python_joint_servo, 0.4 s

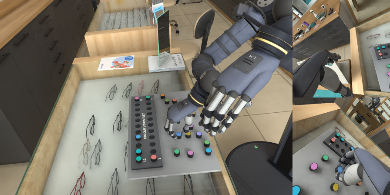R joints 46 19 -52 100 12 -100 66, 579 -96 849, 2 0 -100, 95 -32 2, 15, tips 15 32 125, 24 62 125, 6 62 125, -10 40 64, -21 40 58. L joints 93 30 -65 94 62 -97 56, 600 113 1116, 0 0 -100, -100 0 0, 96, tips 15 12 123, 21 -106 124, 4 -106 125, -13 -107 122, -28 -104 102. Torso joints 648. Base. Camera 886 356 1435, -32 -73 -61, -88 46 -9
right.servo_j([0.803, 0.330, -0.906, 1.750, 0.210, -1.743, 1.160])
right.gripper.move(0.015)
right.move_thumb(0.015, 0.032, 0.125)
right.move_index(0.024, 0.062, 0.125)
right.move_middle(0.006, 0.062, 0.125)
right.move_ring(-0.010, 0.040, 0.064)
right.move_little(-0.021, 0.040, 0.058)
left.servo_j([1.630, 0.519, -1.142, 1.638, 1.074, -1.701, 0.977])
left.gripper.move(0.096)
left.move_thumb(0.015, 0.012, 0.123)
left.move_index(0.021, -0.106, 0.124)
left.move_middle(0.004, -0.106, 0.125)
left.move_ring(-0.013, -0.107, 0.122)
left.move_little(-0.028, -0.104, 0.102)
torso.move(0.648)
base.move(0.000, 0.000, 0.000)

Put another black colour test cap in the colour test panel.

right.servo_j([0.867, 0.408, -0.825, 1.620, 0.326, -1.583, 0.973])
right.gripper.move(0.000)
right.move_thumb(0.016, 0.036, 0.124)
right.move_index(0.024, 0.060, 0.124)
right.move_middle(0.006, 0.060, 0.124)
right.move_ring(-0.010, 0.040, 0.061)
right.move_little(-0.021, 0.040, 0.056)
